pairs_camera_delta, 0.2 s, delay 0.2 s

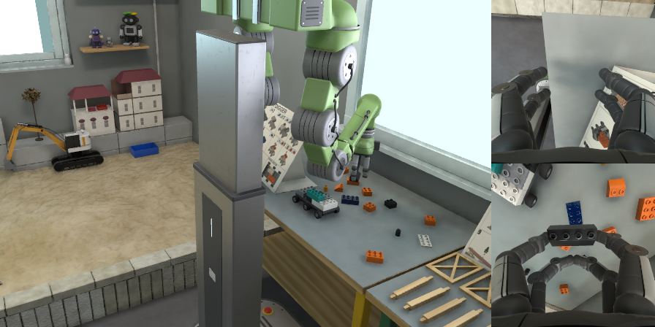R 411 40 1613, -1 91 41, 35 -38 86, 57, tips 18 -37 146, 18 36 146, -18 6 140, -18 -5 139. L -116 -92 2002, -2 92 40, 86 -19 48, 72, tips 18 44 147, 18 -44 146, -18 -43 147, -18 43 147. Base. Camera 798, 2 -92 -40

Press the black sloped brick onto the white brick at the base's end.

R: position x=+7 y=+3 z=-24 rotation rx=-0.7 ry=+30.4 rz=+13.8 grip=-14 thumb thumb_x=+0 thumb_y=+32 thumb_z=-10 index index_x=+0 index_y=-45 index_z=-18 middle middle_x=+0 middle_y=-13 middle_z=-7 ring ring_x=+0 ring_y=+12 ring_z=-7 | L: position x=+0 y=+0 z=+0 grip=-1 thumb thumb_x=+0 thumb_y=+0 thumb_z=+0 index index_x=+0 index_y=+0 index_z=+0 middle middle_x=+0 middle_y=+0 middle_z=+0 ring ring_x=+0 ring_y=+0 ring_z=+0 | base forward=+0 left=+0 turn_left=+0.0
